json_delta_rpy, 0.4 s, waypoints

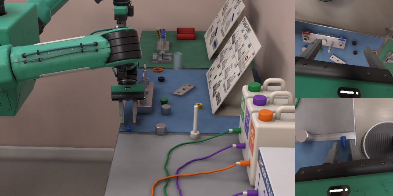R 464 23 31, 5 -56 -83, -100 -9 -1, 30. L 419 360 233, 0 0 -100, 0 100 0, 110. Base. Camera 589 -1461 760, -4 92 -40, 100 4 0

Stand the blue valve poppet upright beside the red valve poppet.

{"right": {"position": {"x": 0.7, "y": -9.3, "z": -14.2}}, "left": {"position": {"x": -0.1, "y": 0.0, "z": 0.0}, "rotation": {"roll": 0.0, "pitch": -0.1, "yaw": 0.0}}}
